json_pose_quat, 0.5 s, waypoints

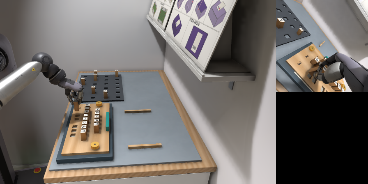R 379 -268 98, 0 0 -100, 99 -17 0, 6, tips 14 25 105, 14 50 106, 5 38 53, -8 36 47. Base. Camera 389 -1061 552, 26 84 -47, 96 -28 3
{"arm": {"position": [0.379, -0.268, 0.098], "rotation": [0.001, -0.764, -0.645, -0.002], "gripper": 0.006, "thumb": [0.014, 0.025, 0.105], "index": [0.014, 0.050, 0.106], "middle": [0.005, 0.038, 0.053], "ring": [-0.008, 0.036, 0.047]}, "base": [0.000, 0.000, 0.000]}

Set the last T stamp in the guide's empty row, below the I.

{"arm": {"position": [0.374, -0.277, 0.090], "rotation": [-0.002, -0.767, -0.641, 0.000], "gripper": 0.000, "thumb": [0.017, 0.042, 0.099], "index": [0.015, 0.036, 0.100], "ring": [-0.008, 0.035, 0.047]}}
